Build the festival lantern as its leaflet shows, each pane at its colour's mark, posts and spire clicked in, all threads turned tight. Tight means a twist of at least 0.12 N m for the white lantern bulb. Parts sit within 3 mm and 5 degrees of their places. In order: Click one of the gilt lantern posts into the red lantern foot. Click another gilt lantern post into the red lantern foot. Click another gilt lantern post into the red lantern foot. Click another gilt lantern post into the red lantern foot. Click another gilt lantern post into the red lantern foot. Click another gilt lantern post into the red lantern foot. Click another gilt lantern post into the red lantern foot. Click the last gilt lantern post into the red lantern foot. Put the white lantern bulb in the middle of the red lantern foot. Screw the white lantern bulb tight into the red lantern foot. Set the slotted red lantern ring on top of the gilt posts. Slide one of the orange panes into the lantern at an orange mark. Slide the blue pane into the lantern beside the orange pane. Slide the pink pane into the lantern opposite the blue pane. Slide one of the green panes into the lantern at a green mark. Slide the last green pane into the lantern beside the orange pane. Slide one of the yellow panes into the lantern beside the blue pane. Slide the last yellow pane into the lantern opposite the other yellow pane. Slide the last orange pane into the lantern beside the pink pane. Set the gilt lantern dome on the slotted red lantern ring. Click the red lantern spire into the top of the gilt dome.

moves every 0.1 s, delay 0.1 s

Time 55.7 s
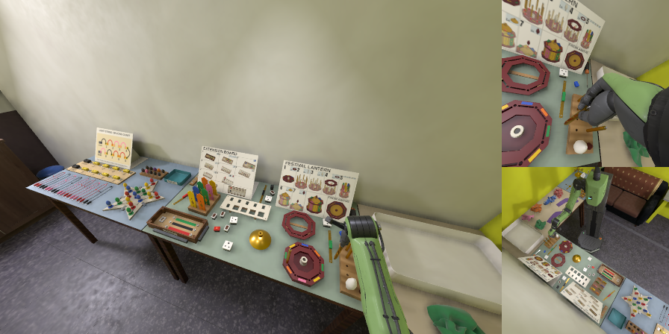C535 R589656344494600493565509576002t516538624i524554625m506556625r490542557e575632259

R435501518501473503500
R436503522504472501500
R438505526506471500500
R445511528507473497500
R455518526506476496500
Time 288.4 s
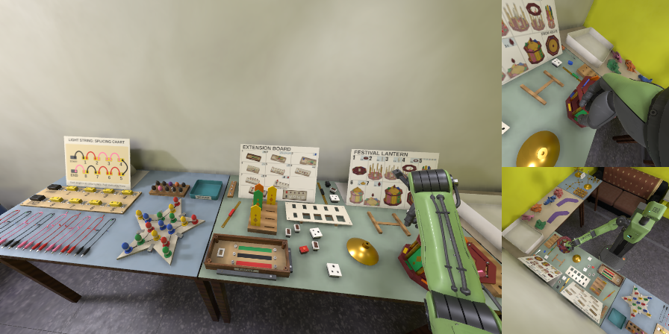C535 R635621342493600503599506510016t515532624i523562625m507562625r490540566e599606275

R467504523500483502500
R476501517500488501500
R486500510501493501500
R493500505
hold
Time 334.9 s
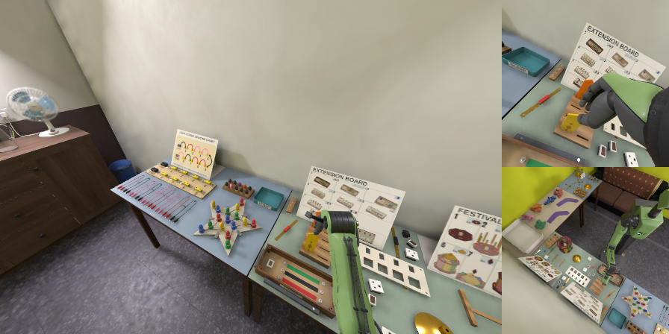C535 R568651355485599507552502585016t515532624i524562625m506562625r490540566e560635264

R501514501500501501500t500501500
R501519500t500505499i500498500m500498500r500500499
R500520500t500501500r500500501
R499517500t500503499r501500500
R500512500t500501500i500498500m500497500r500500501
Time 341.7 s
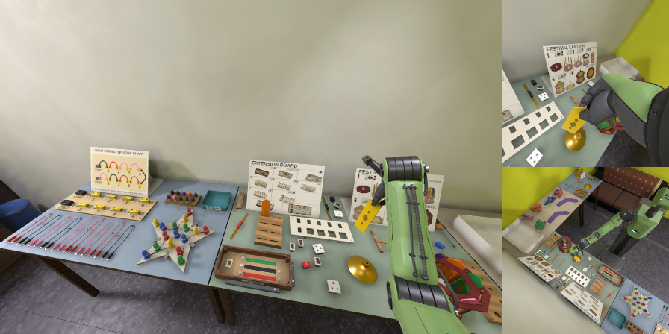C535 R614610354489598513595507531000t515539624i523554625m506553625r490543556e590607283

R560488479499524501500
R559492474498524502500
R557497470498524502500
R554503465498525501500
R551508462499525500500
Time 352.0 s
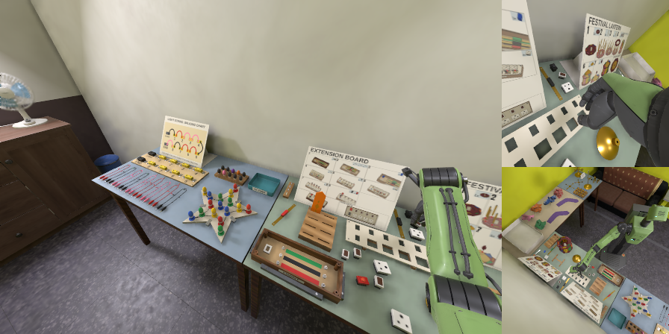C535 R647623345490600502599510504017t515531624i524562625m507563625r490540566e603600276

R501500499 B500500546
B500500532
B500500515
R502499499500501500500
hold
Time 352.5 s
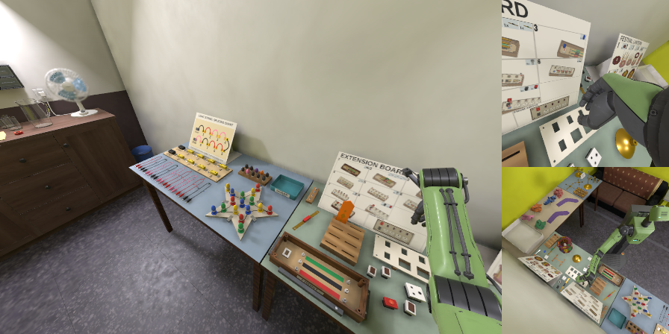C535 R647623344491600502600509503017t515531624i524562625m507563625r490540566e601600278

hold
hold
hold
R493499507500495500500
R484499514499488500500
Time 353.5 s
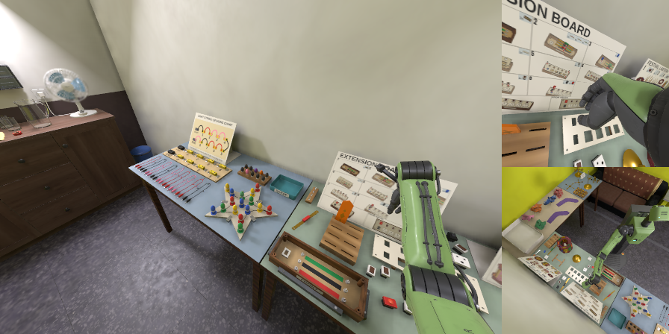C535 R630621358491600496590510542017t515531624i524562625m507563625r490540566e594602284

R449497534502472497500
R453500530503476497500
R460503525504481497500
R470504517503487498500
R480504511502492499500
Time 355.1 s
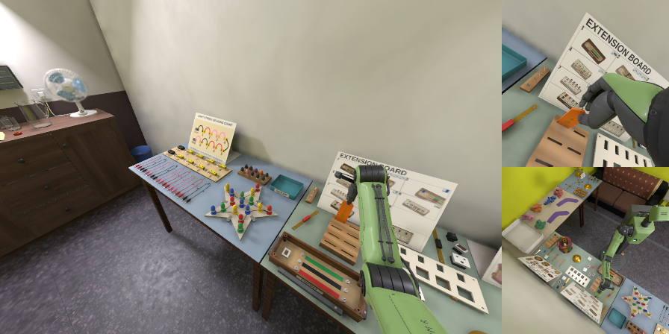C535 R603629374498600498562502579013t515533624i524561625m507561625r490540566e577610290

R500507500t500503500i500496500m500495500
Rt500503500i500495500m500495500
R500501500t500504500i500494500m500494500
Rt500503500i500495500m500495500
Rt500503501i500494500m500495500
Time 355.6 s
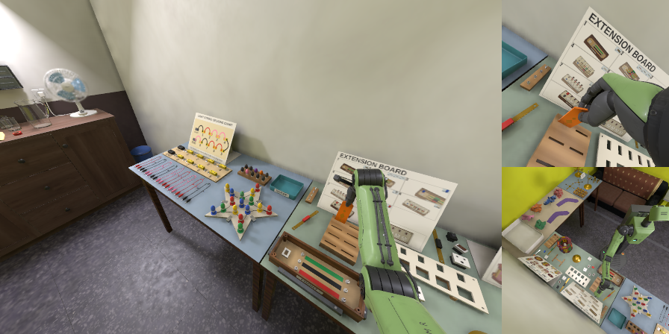C535 R603632375498600498561502579004t515536624i524556626m507555626r490540566e577611289

Rt500501500i500498499m500499499
Rt501507497i499497498m499497498r500500499
Rt501513495i498495498m499495497r500500497
Rt502516494i498494497m499493496
Rt501514495i498493497r500500497
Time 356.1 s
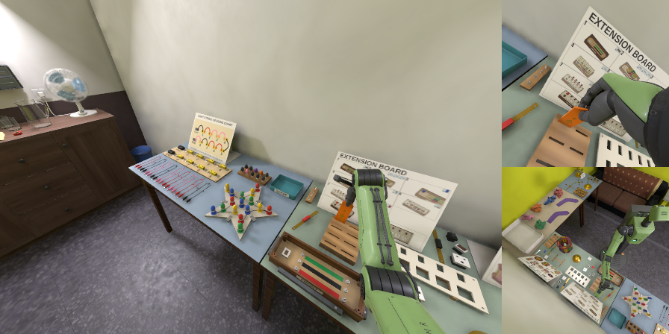C535 R603632375498600498561502579000t515538624i523553625m506553625r490540564e577611289

Rt501514495i499493497m500492496r500500497
R499500500
Rm499493497r500501497
hold
Rr500501497
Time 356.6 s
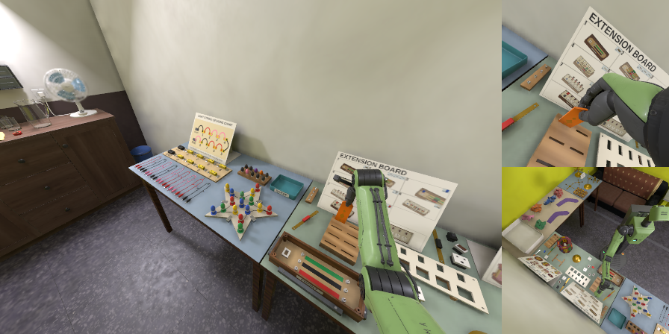C535 R603632375498600498561502579000t515538624i524552625m506552625r490541560e577611289

hold
R500495500
R500488501t502515495r500501498
R500478500
R498470499501499499500
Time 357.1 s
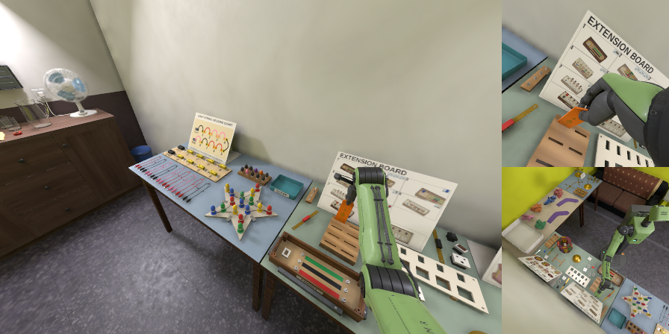C535 R603629375498600498561502579000t515538624i524553625m506552625r490542556e577611289

R498460498
R498451497501499499500
R499444498
R500442499500499500500
R500445500500499500500
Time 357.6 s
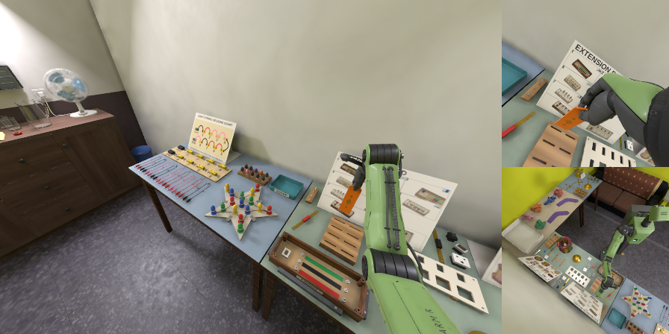C535 R602606374500600500560500580000t515538624i524553625m506553625r490543556e578603295

R500452500500498500500
R500464500
R500475500500499500500
R500486499
R500493500
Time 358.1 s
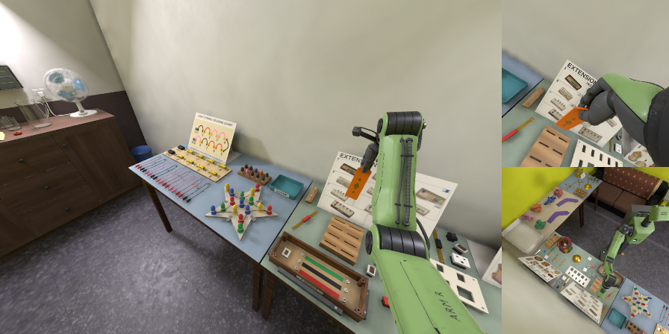C535 R603586374499600501558500581000t515538624i524553625m506553625r490543556e579590302

R500498500500500500500
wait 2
B500500498
B500500492
B500500483
B500500473
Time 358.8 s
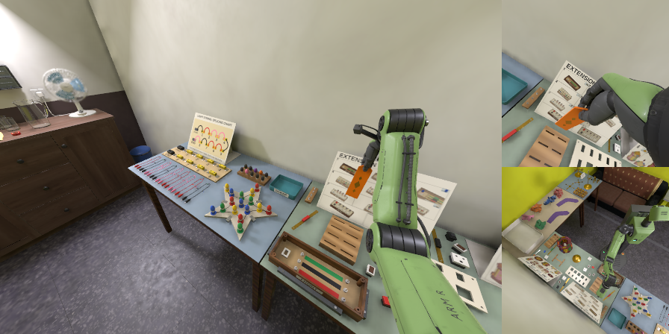C535 R603586374499600501558500581000t515538624i524553625m506553625r490543556e580589302

R501500499 B500500463
B500500455
R501499499 B500500447
B500500440
B500500433
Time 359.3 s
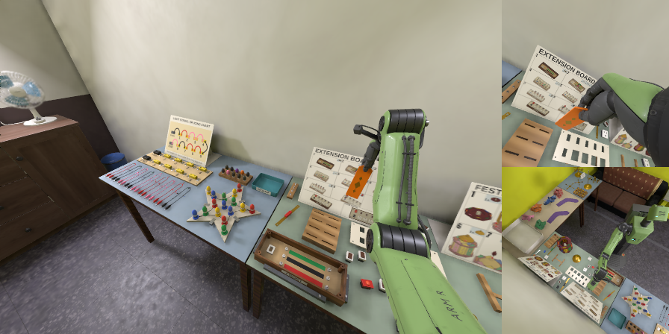C535 R603586373499600500558500581000t515538624i524553625m506553625r490543556e580589302

R501500499 B500500427
B500500422
B500500418
B500500416
Rt501515494r500501500 B500500414
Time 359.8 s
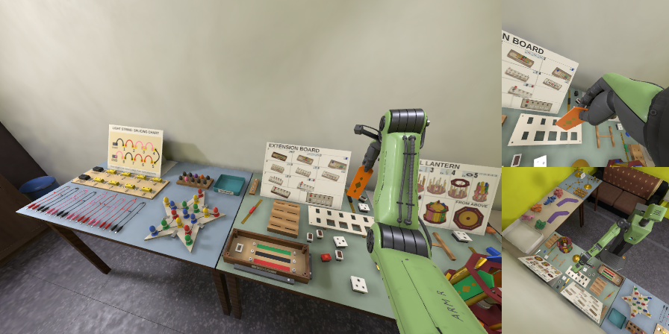C535 R603586373500600500558500581000t515538624i524553625m506553625r490543556e580589302

B500500413
R500499499500500500500 B500500413
B500500414
B500500416
B500500420
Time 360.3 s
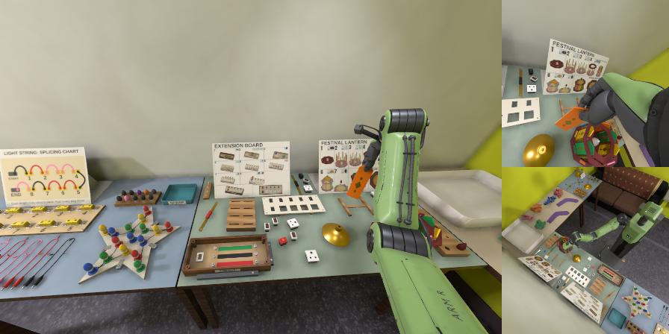C535 R603586373499600500558500581000t515539624i524553625m506553625r490543556e580588302

R499500500 B500500424
B500500430
B500500437
B500500444
R499500500 B500500451
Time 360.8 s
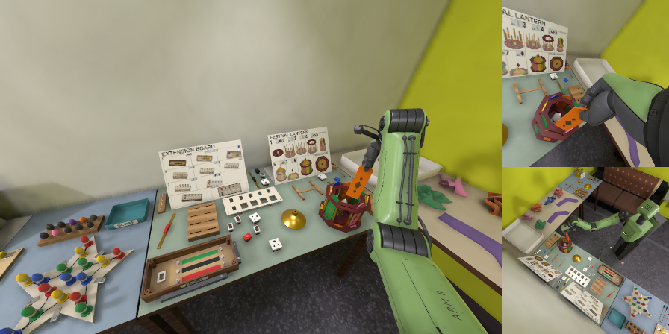C535 R603586373499600500558500581000t515539624i524553625m506553625r490543556e579589302

B500500459
R499500500 B500500468
R499500501 B500500477
B500500487
R498499501
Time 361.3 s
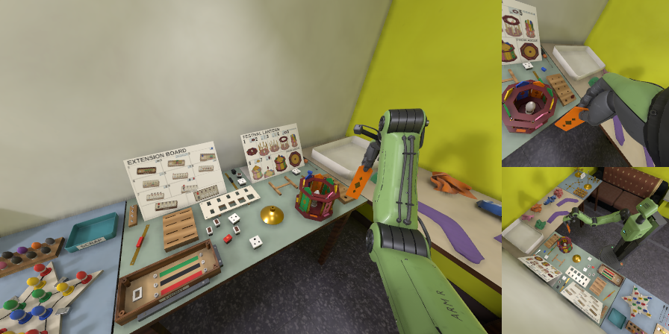C535 R603586374499600501558500581000t515539624i524553625m506553625r490543556e579589302

hold
hold
hold
hold
R492496504500496500500
R481492510499492499500
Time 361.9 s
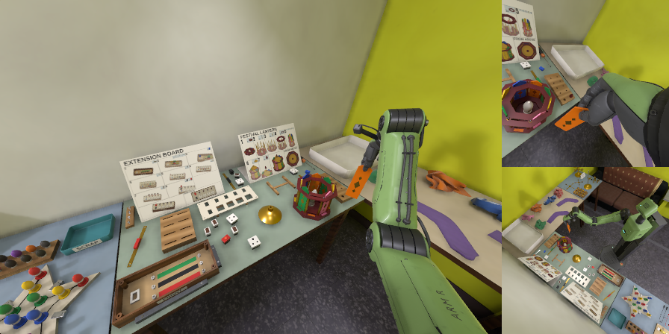C535 R602586374499600501558500581000t515539624i524553625m506553625r490543556e579588302

R465492517499486499500
R453496521500483499500
R448505523501482498500
R450514521502484499500
R463522515501489499500
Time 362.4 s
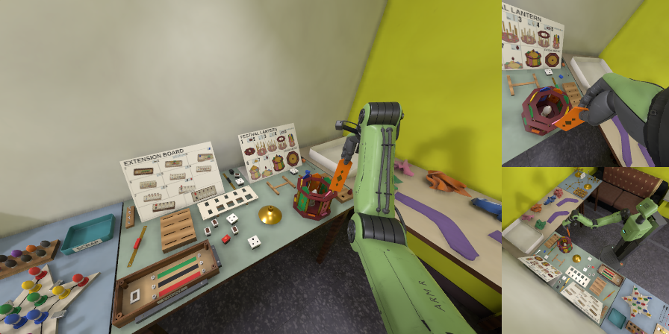C535 R585584382501600500537499593000t515539624i524553625m506553625r490543556e569586307

R477524509501494500500
R490523503
R496518501
R498510500
hold
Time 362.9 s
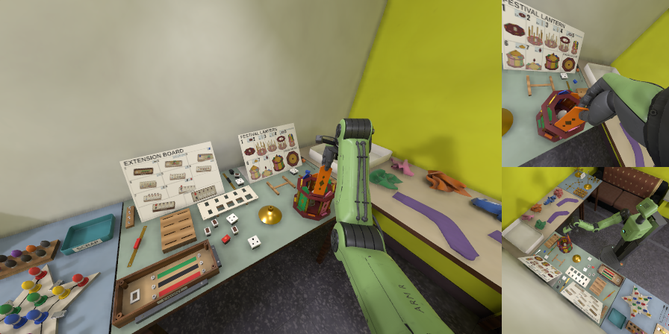C535 R574595386501600502527498596000t515539624i524553625m506553625r490543556e562594306

hold
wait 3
R501500500
hold
hold
hold
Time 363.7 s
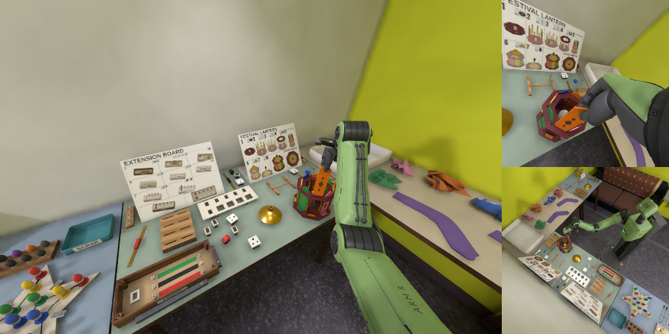C535 R574596386501600502527498596000t515539624i524553625m506553625r490543556e562594306

R500503499502500499500
R500506498503500499500
R500507498
R500505499t500514495i497492497m500492496
R500506500
R500508501
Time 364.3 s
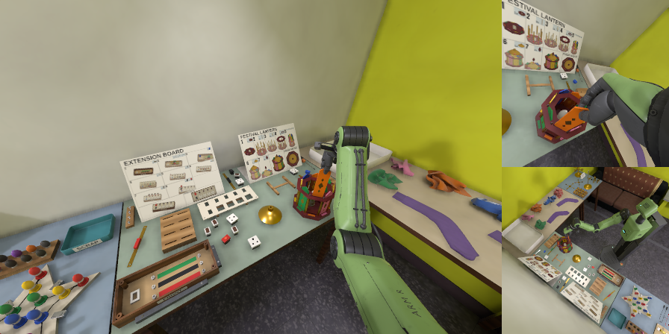C535 R574598386502600505527495596000t515539624i524553625m506553625r490543556e562597304

R500509501
R499509500500499499500
R499506500
R499503500t501515494i499493497m499493496
hold
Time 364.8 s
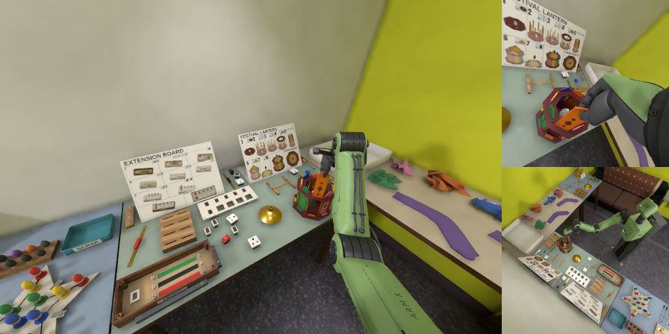C535 R574602386503600505526495596000t514538624i523553625m507552625r490543556e562600303

hold
hold
R500503500e500504500
R500511500e500511500
R500520500e500519500
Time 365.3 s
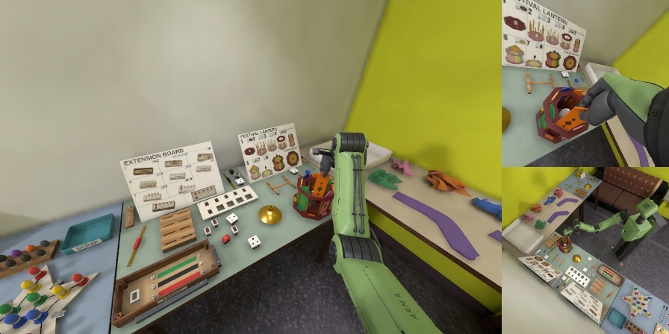C535 R574602386503600505526495596000t515539624i523553625m506553625r490543556e562599303

R500526500e500524499
R500527500e500525499
R500525500e500524499
R500521500e500522500
R500522500e500522500
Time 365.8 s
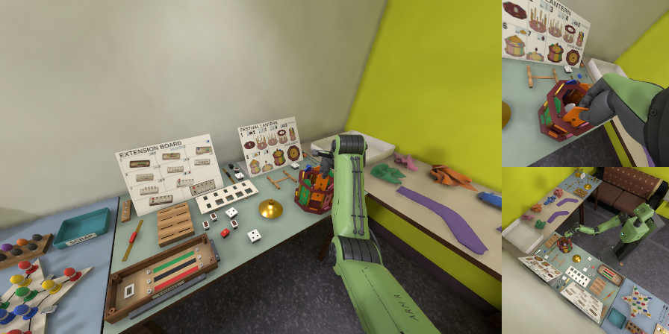C535 R574604386503600505526495596000t515539624i523553625m506553625r490543556e562600302

R500521500e500521500
R500520499e500521500
R499517499e500519501
R499512500e500515502
hold
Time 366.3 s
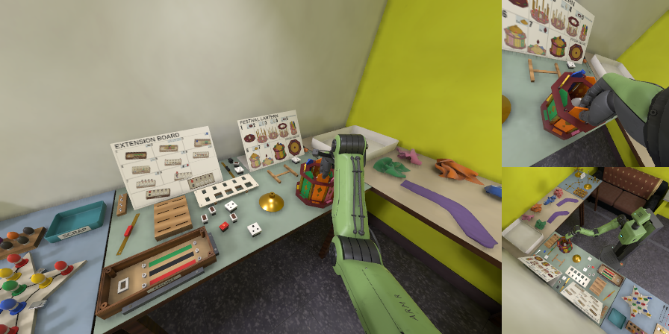C535 R574604386503600505526495596000t515539624i523553625m506553625r490543556e562600302

R500500500
hold
hold
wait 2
R500500500501501500500
hold
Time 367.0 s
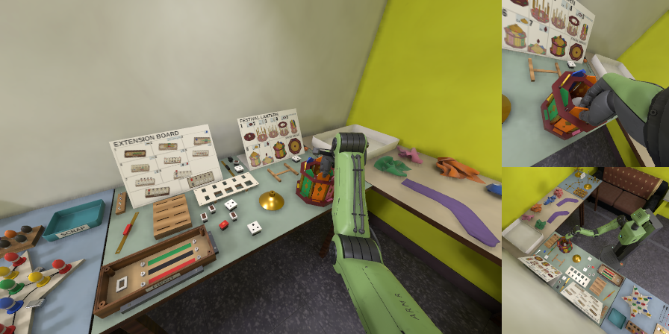C535 R574603386503600505526495596000t515539624i523553625m506553625r490543556e562600303

hold
R500500499500500500500
hold
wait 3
R499499500501500500500
hold
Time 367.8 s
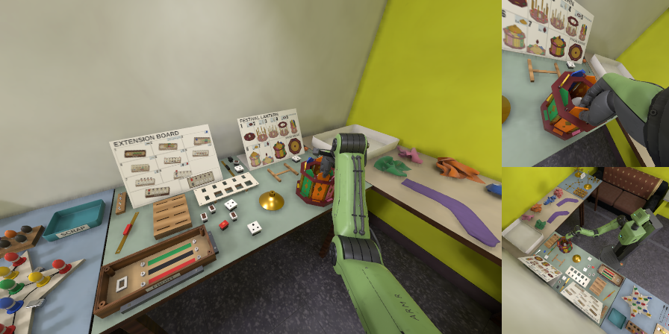C535 R574603386503600506527494596000t515539624i523553625m506553625r490543556e562601302

hold
hold
R500502500e500502501
R500507500e500507501
R500512500e500512500
R500512500e500512500
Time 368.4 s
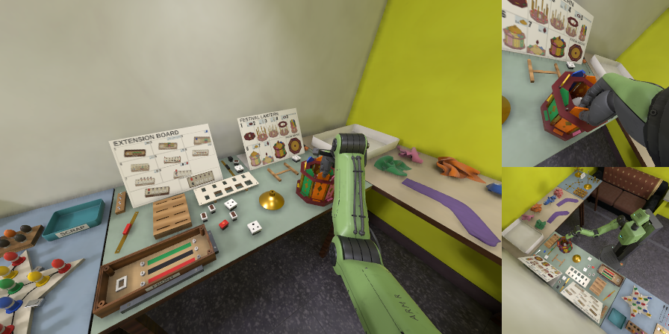C535 R574602386503600506527493596000t515539624i523553625m506553625r490543556e562601302

hold
hold
hold
hold
Rt501514495i499494498
Rt500507498i500497499m500496498
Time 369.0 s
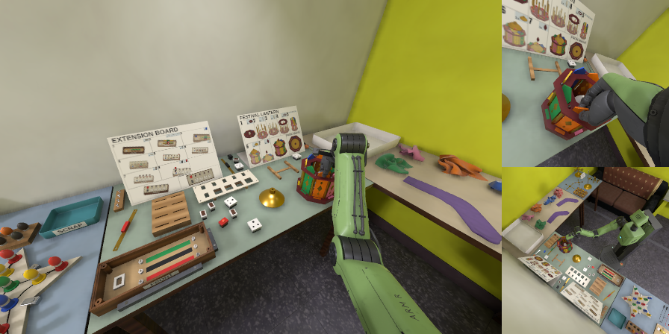C535 R574602386503600507527493596000t515539624i523553625m506553625r490543556e562601302

Rt500499500i499500500m500501500
Rt500498500i500501500m500502500
Rt500497500i500503500m500503500
Rt500497500i500504500m500504500
Rt500497500i500504500
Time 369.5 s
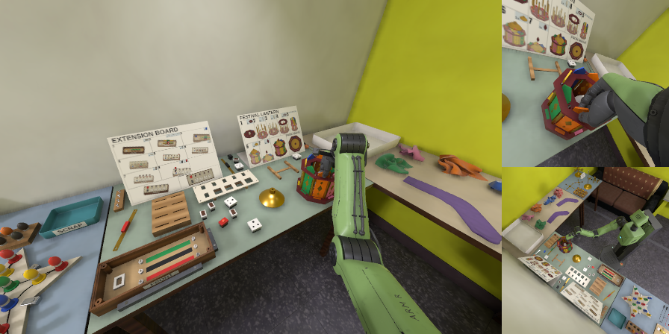C535 R574602386503600506527493596005t514536624i523555625m507555625r490543556e562601302

Rt500499500i500504500m500505500r500498504
Rt500499500i500503500r500499505
Rr500499505
Ri500502500r500499505
R500496500t501499500r500499505
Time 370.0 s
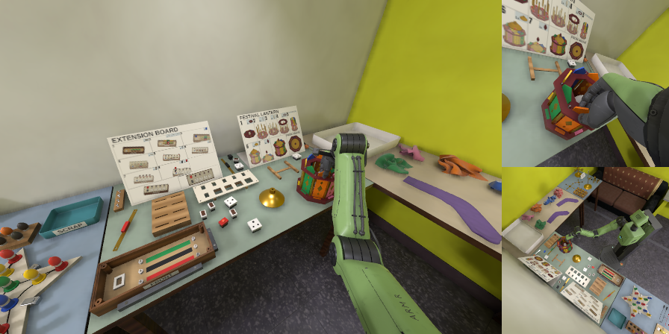C535 R574602386503600506527493596012t514534624i523560625m507561625r490542561e562601302

R500489500t501498500m500501500r500499504
R500481501
R500476501i501501500
R500478500
R500483499
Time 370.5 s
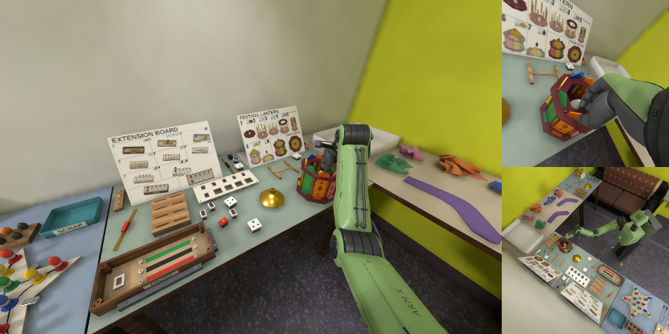C535 R574594386503600507527493596015t515532624i524562625m507562625r490541566e562597304

R500490499
hold
hold
hold
R500499500
R500494500e500494500
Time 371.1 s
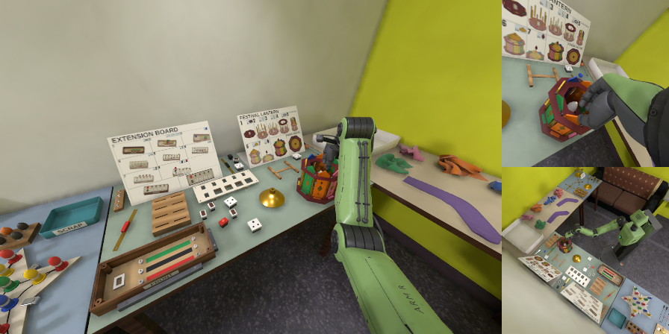C535 R574591386502600507527493596015t515532624i524562625m507562625r490541566e562594306

R500487500e500487500
R499481500e500481500
R499477500e500478500
R499472500e500474502
R500473500e500474502
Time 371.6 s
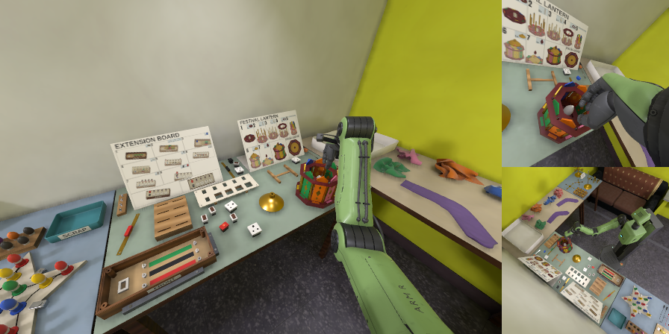C535 R574590386502600507527493596015t515532624i524562625m507562625r490541566e562595306

R500474500e500475501
R500477500e500477500
R500477500e500477500
R500478500e500478500
R500477500e500478500
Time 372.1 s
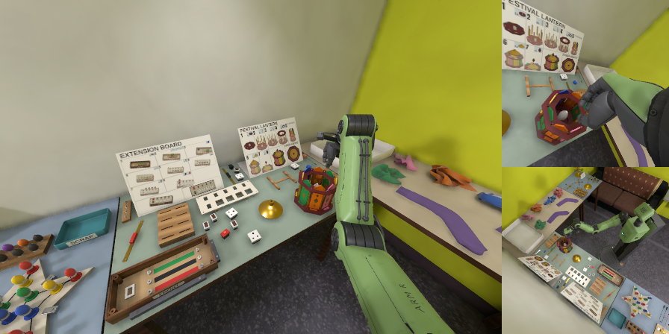C535 R574589386502600507527493596015t515532624i524562625m507562625r490541566e562594306

R500478500e500478500
R499478500e500478500
R499478500e500478500
R499477500e500478500
R500477500e500478500
